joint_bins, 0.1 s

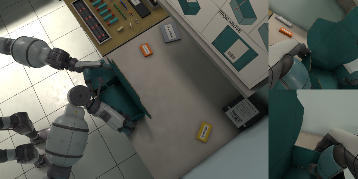R joints 61 32 -57 106 -12 -111 121, 739 -211 33, 48 -14 -87, 24 -93 28, 5, tips 23 50 151, 29 77 156, 6 75 153. L joints 36 30 -35 109 25 -26 83, 689 -20 44, 22 -91 -36, -97 -23 -1, 119, tips 22 12 151, 30 -137 147, 6 -138 151. Torso joints 465. Base. Camera 753 -398 934, 6 33 -94, 94 -34 -6

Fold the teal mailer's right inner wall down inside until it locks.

128 128 128 128 128 128 128 11 128 127 128 128 128 128 128 128 128 128 128 128 128 128 128 128 244 128 126 129 127 130 129 128 128 128 128 128 128 128
